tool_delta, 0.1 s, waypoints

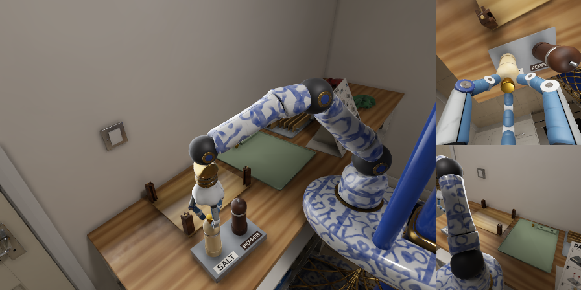R -59 609 508, -1 100 1, 99 1 -13, 34, tips 0 -25 146, 22 13 146, -22 13 147. Base. Camera 812, -3 56 83, 100 6 0

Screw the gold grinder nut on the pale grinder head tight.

R500500500500500500495t500504500i496498500m504497500 B501501500
